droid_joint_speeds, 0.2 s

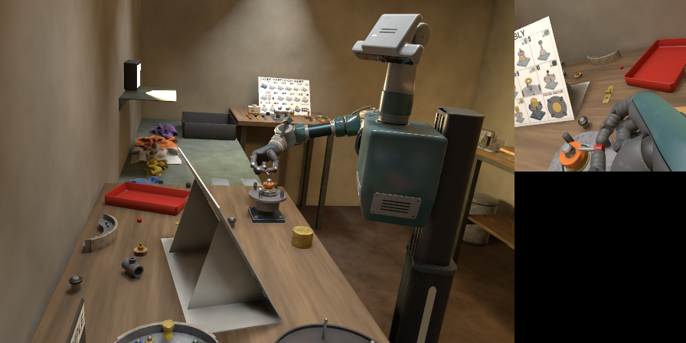R joints 96 98 -112 101 155 -61 -25, 378 -306 131, -31 79 -53, 93 37 0, 0, tips 18 34 106, 19 55 109, 6 44 67, -10 41 59, -21 41 53. Torso joints 671. Base. Camera 212 1047 555, 14 -95 -29, -98 -17 8

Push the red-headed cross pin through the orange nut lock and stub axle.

[-0.05, 0.06, -0.06, 0.12, 0.06, 0.19, -0.02, 1.00, 0.000, 0.000, 0.000, 0.000, 0.000, 0.000, 0.000, 0.000, 0.000, 0.000, 0.000, 0.000, 0.000, 0.000, 0.000, 0.000, 0.000, 0.000, 0.00]
